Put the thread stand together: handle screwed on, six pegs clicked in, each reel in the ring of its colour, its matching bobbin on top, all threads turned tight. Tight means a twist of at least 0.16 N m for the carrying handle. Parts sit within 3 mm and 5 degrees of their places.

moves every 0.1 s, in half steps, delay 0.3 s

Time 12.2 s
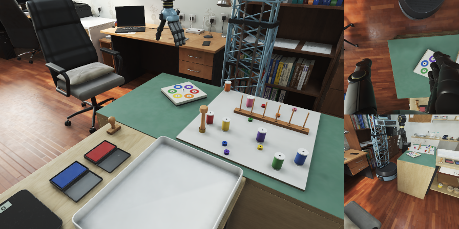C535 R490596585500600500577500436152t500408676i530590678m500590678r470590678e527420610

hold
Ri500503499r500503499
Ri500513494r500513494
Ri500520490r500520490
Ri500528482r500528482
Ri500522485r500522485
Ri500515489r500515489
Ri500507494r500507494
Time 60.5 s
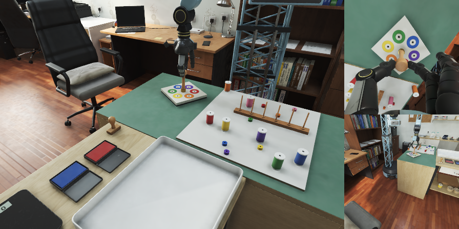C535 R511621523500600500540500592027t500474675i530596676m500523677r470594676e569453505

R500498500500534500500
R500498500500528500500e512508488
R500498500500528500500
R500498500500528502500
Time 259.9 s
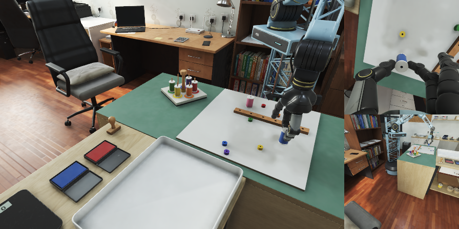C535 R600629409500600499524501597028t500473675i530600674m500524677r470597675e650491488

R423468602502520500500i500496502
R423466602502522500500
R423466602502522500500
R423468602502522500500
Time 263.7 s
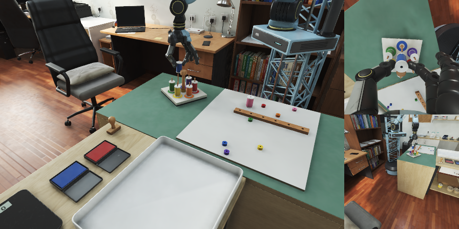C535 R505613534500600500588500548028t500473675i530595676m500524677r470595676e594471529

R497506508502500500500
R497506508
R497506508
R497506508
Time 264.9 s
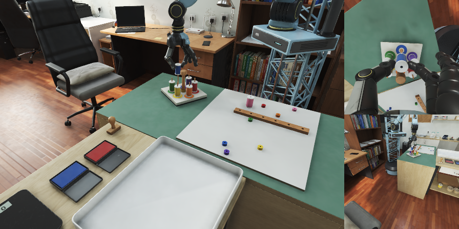C535 R503617537500600500588500548028t500473675i530595676m500524677r470595676e591473529

R500502500
hold
hold
hold
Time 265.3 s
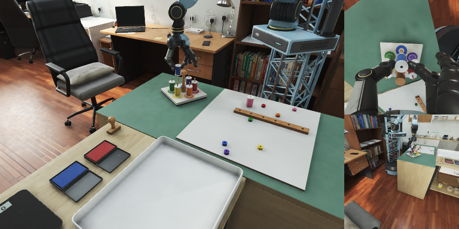C535 R504619537500600501588500548028t500473675i530595676m500524677r470595676e590474529

R500512502t500513496m500480493
R500530502t500510497m500483495
R500550500t500509498m500486496
R500562500498500500500t500507498m500487496
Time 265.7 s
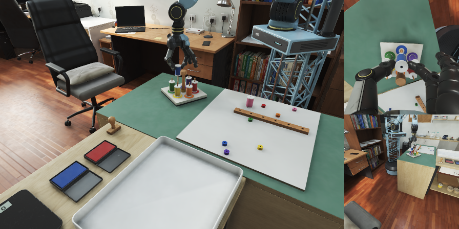C535 R503619537500600501588500548028t500473675i530595676m500524677r470595676e590474529

R500562502m500489496
R498550502t500506498m500489497
R500534500m500490497
R500520500m500491497
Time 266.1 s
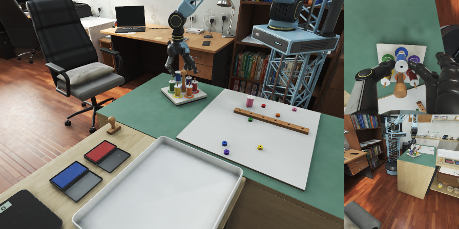C535 R503631537501600500588499548029t500473675i530595676m500525678r470595676e584480528

Rt500506498
R500502500
Rt500505499
hold
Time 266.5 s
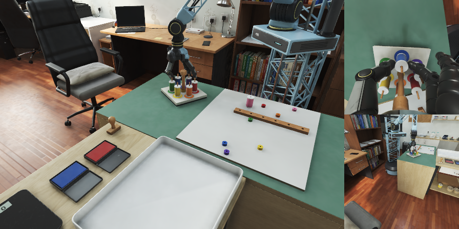C535 R503637537501600500588500548029t500473675i530595676m500525678r470595676e581483527

Rt500504499m500493498
Rt500501500m500498500
R500500500500502500500t500500499m500501500
Rt500499500
R502500500500500500500m500501500
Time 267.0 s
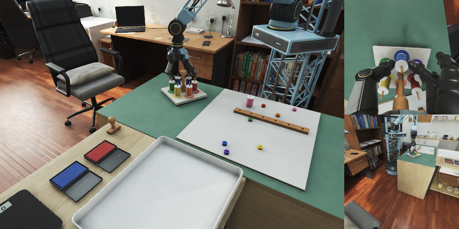C535 R503637537500600500588500548030t500472676i530595676m500525678r470595676e581483527

R500498500t500499500m500501500
R500494500t500497500m500503500
R500484500t500492500i500510495m500508500r500510495
R502468500t500493500i500517491m500507500r500517491
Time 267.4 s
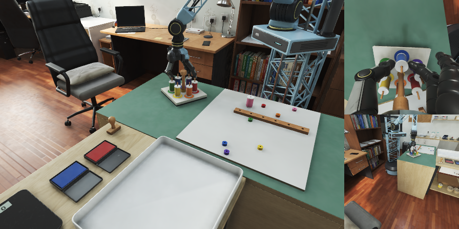C535 R503636537500600500588500548033t500471676i530595676m500527678r470595676e581483527

R502436498i500520488r500517491
R504408490500498500500i500516489r500516489
R512396468500492500500i500513490r500514489
R520402443500484500500i500510492r500511491
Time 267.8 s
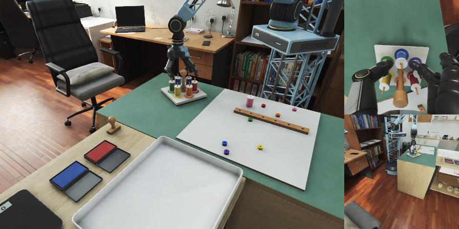C535 R503629537500600500588500548047t500464676i530610669m500534678r470609669e585479528

R531430414500474498500
R539462395502464498500r500504497
R543494382502456498500
R543514380500450500500i500501499
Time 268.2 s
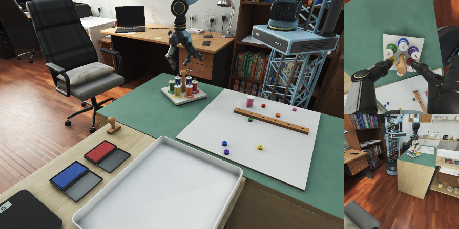C535 R508610526500600499582500557048t500464676i530623658m500535678r470623658e598469528

R545528384500446500500
R542532386498444500500
R545534382498440500500
R545534384498438500500
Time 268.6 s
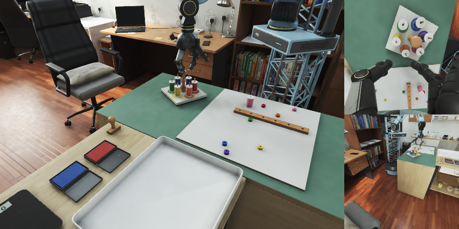C535 R517611501500600501557499582048t500464676i530624657m500535678r470625657e604470522

R544532386498438500500
R542532386498438500500
R542532386498438500500
R543532384498438502500
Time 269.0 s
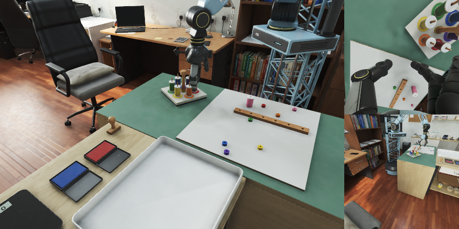C535 R526618476501600501514499599048t500464676i530625657m500535678r470625657e606475515

R545532384498440502500
R544534386498444500500
R542534388498450500500
R542536388498454500500
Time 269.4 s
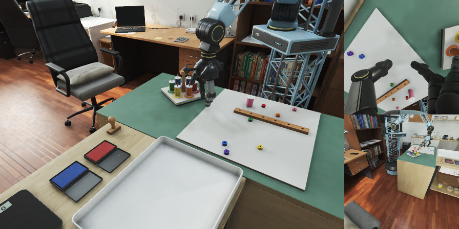C535 R535624454500600501474499597048t500464676i530625657m500535678r470625657e606481509

R541536392498458500500
R538538401498466500500
R528540424498478502500
R521538447498488502500
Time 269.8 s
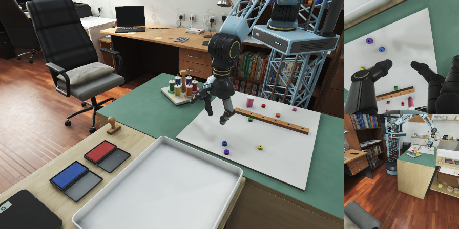C535 R544632430500600501441499580048t500464676i530625657m500535678r470625657e607492499

R511532473
R501524494
R498512502
R500502502498500500500
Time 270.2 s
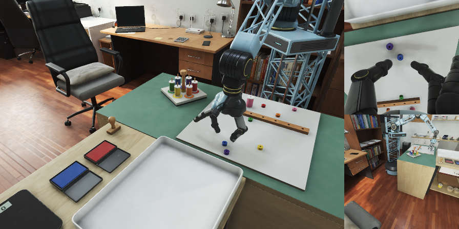C535 R550641415500600501429499570048t500464676i530625657m500535678r470625657e608506491

hold
R500500502
hold
hold
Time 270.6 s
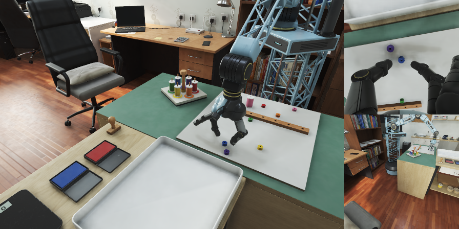C535 R550642415500600500429500570048t500464676i530625657m500535678r470625657e607507491

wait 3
R502508502t500503500m500496500
R504518503t500507500m500493500
R504524501t500510500m500490500
R502524500t500512500m500489500
R500518500t500512500m500488500
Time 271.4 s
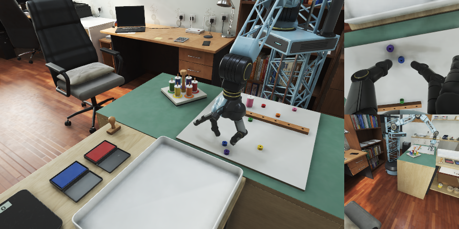C535 R550643415500600500429500571047t500464676i530625657m500534678r470625657e607507491

R500512502t500502500i500499501m500497499r500499501
R500506500t500503499i500495505m500495498r500496503
R500504500t500502500i500500499m500498500r500499500
Rt500501500i500501499m500500501r500501499
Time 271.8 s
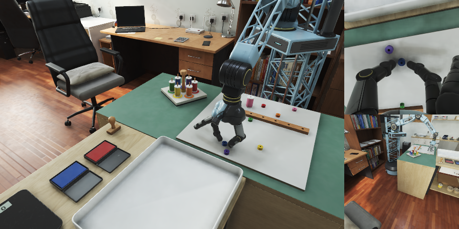C535 R550648415500600500429500571021t500477676i530625657m500521678r470625657e607510489

R500502502t500502500i500499501m500498500r500499501
Ri500495504r500496504
Rt500503499i500493506m500496498r500493506
Ri500493505m500497499r500492506
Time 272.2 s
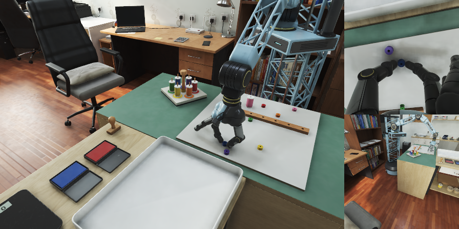C535 R550649415500600500429500570019t500478676i530624658m500519678r470624657e607511489

Ri500493505
Ri500494504r500495504
Ri500496503r500496503
R500500502
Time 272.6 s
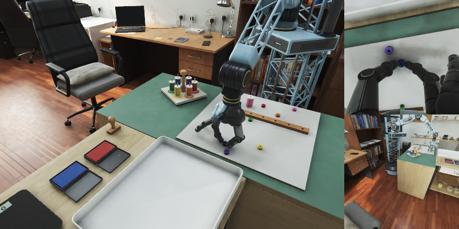C535 R550649415500600500429500571017t500478675i530616664m500518677r470616664e607511489

R499486504i500498501
R496470511500502500500
R485450542500512500500
R470444576500522500500r500499500
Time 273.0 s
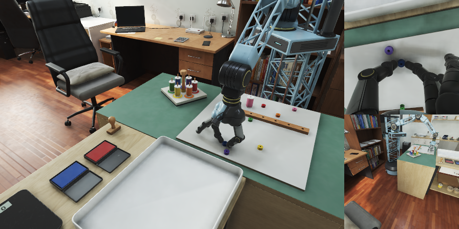C535 R550649416500600500429500571017t500478675i530612667m500518677r470612667e607510490

R460442601500534500500
R456446612502542500500
R457452618502550498500
R455454620502554498500
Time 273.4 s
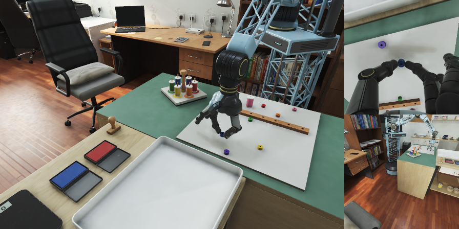C535 R546639426500600499438500578016t500478675i530610668m500518677r470610668e607497497

R455456620502560500500
R455456618502562500500
R455456618502564498500
R455456618502566498500
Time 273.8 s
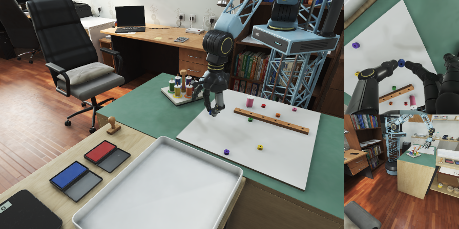C535 R536629451500600499471501596016t500479675i530610668m500518677r470610667e606483507

R455458618502566500500
R455458618502564500500
R455456620502564500500
R455456618500562500500
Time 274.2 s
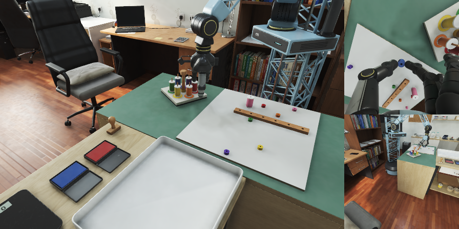C535 R527619476500600500518500598016t500479675i530610668m500518677r470610667e606474516

R455456616500558500500
R455458618502554498500
R455464620502548498500
R455476616502542500500
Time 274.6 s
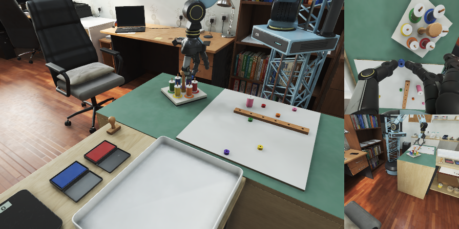C535 R517610501500600499561501579016t500479675i530610668m500518677r470610667e605468524

R462516601502532500500
R470560576502522500500
R482580546502512500500
R492574521500504500500
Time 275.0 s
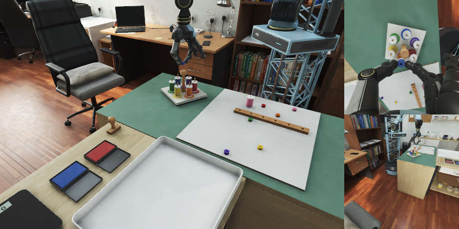C535 R509604523500600499582500557016t500479675i530610668m500518677r470610667e602466529

R501552506
R502532502
R502514498
hold
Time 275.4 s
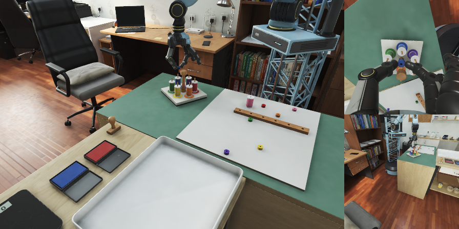C535 R504618534500600500588500548016t500479675i530610668m500518677r470610667e591473529

hold
hold
hold
hold
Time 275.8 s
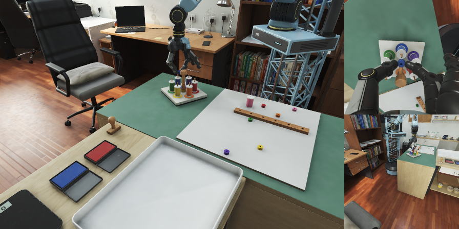C535 R505622534500600500588500548016t500479675i530610668m500518677r470610667e589475528

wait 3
R500502502
R497502506
R497504508500500502500
R496504510
R496504510
R497506508
R497508506
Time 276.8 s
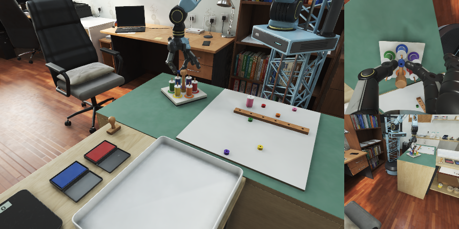C535 R504623535499600500588501548016t500479675i530610668m500518677r470610667e589475529

R499508504500500502500
R500508502
R500506500
R500506498
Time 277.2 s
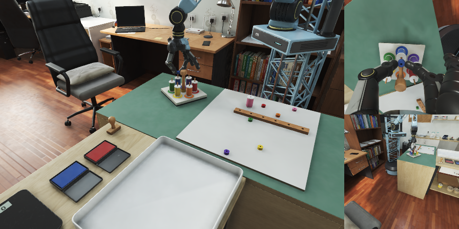C535 R503624537499600500588501548016t500479675i530610668m500518677r470610667e588476529

R500506500
R502506500
hold
hold
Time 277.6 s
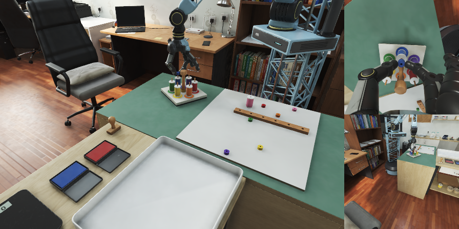C535 R503626537498600499588502548016t500479675i530610668m500518677r470610667e587476529

hold
R500510500
R500518502
R500520502
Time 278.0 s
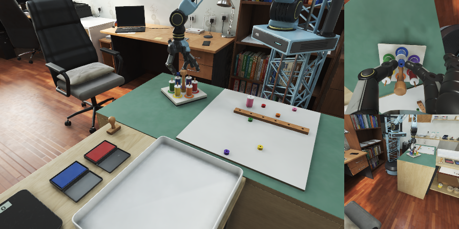C535 R504626537498600499588502548016t500479675i530610668m500518677r470610667e587476529

R500516502
hold
R500502500
hold
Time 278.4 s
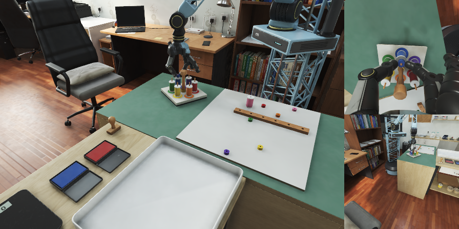C535 R504630537498600499588502548016t500479675i530610668m500518677r470610667e585478529

hold
R500500500498502500500m500498500
Rt500501500m500499500
R500500502500500500500t500499500m500501500
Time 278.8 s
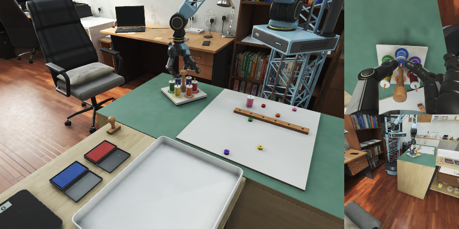C535 R504630537498600499588502548016t500479675i530610668m500518677r470610667e585478528

hold
R500498500t500498500m500501500
R500494500m500501500
R500484500t500497500m500503500
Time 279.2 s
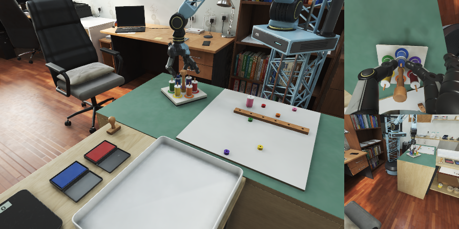C535 R504630537498600499588502547018t500478675i530610668m500519678r470610667e585478529

R502468498t500493500i500506496m500508500r500506496
R507436493t500489500i500510493m500511500r500510493
R517412483500496500500t500488500i500510493m500512500r500510493
R542410459500480500500i500508494r500508494
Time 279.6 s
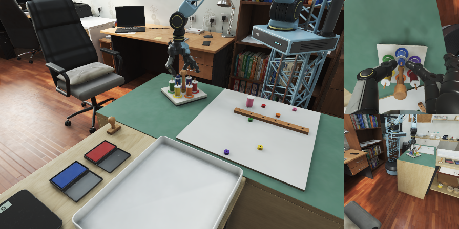C535 R504627537498600499588502547024t500475675i530611667m500522678r470611667e587476529

R566430434500464500500i500506496r500505496
R583460419500448498500i500504497r500504497
R590486412502438498500
R591506410502428498500
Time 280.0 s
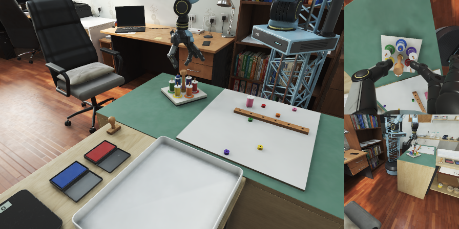C535 R512610529498600498581503559046t500464675i530623659m500533678r470622659e600465531

R591514410500424498500
R588520414500422498500
R586520416500420498500
R586520418500418498500
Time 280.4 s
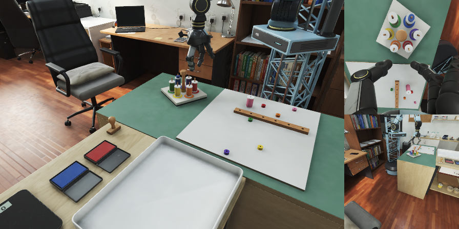C535 R531609510499600499542501591048t500463675i530624657m500534678r470625657e611459532

R584518417500420500500
R586518418500420500500
R588520416500420500500
R588522414500422498500
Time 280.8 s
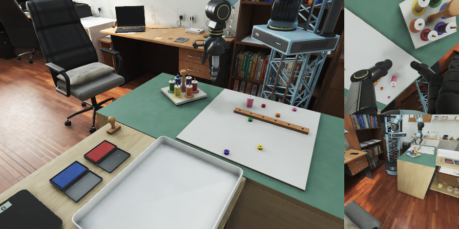C535 R549614493500600500483500599048t500463675i530624657m500534678r470625657e616458530

R588526414498426498500
R588536414498432500500
R583548419500440500500
R574562428500454500500
